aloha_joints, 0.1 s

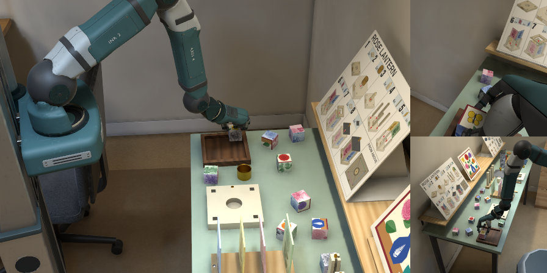R joints -14 56 117 -37 39, 568 161 67, 12 42 -90, 96 -28 0, 22, tips 15 20 124, 15 71 126, 6 43 68. Torso joints 752. Base. Camera 107 -1202 1129, 20 77 -60, 96 -29 -4
[-0.245, 0.974, 2.048, -0.653, 0.681, 0.23, 0.015, 0.020, 0.124, 0.015, 0.071, 0.126, 0.006, 0.043, 0.068, 0.752, 0.000, 0.000, 0.000]

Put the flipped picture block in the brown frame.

[-0.247, 0.995, 2.033, -0.658, 0.680, 0.08, 0.016, 0.025, 0.123, 0.016, 0.066, 0.125, 0.006, 0.043, 0.069, 0.752, 0.000, 0.000, 0.000]
